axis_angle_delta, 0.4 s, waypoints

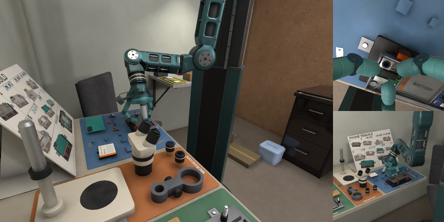R 296 -170 857, 0 0 -100, -59 -81 0, 25, tips 0 -21 136, 18 10 136, -18 10 136. Base. Camera 769 213 1160, -80 -46 -38, -50 86 2

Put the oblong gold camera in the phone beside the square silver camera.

position: 1.0 -2.3 0.6; rotation: 0.20 -0.02 -0.98 14.1; gripper: 7.0; thumb: 0.0 -2.5 1.6; index: 2.0 1.2 1.4; middle: -2.0 1.2 1.4
